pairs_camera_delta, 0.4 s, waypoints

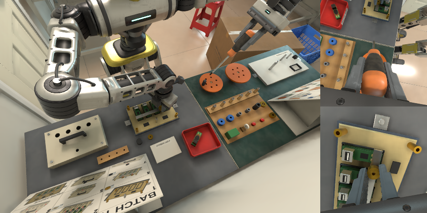R 4 2 689, -4 47 88, 75 60 -28, 19. L 285 -221 550, -49 58 65, -40 -81 42, 29. Base. Camera 1451, 5 -48 -88

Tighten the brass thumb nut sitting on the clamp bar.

R: position x=+0 y=+0 z=-1 rotation rx=+0.0 ry=+0.2 rz=+0.4 grip=+12 | L: position x=+0 y=+0 z=-1 grip=-27
